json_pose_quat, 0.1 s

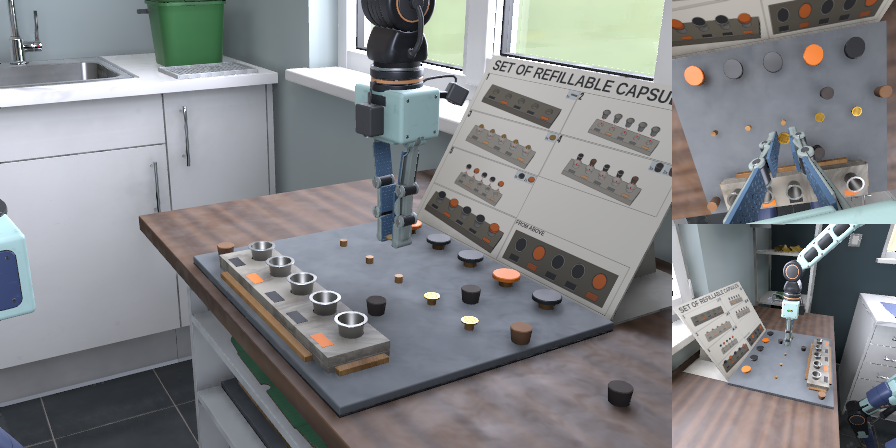R 546 -88 90, 1 0 -100, -1 -100 0, 18. Camera -34 -797 424, 53 77 -34, 82 -57 0
{"arm": {"position": [0.546, -0.088, 0.090], "rotation": [0.000, 1.000, -0.003, 0.005], "gripper": 0.018}}

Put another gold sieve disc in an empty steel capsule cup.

{"arm": {"position": [0.508, -0.084, 0.113], "rotation": [-0.001, 1.000, -0.003, 0.002], "gripper": 0.014}}
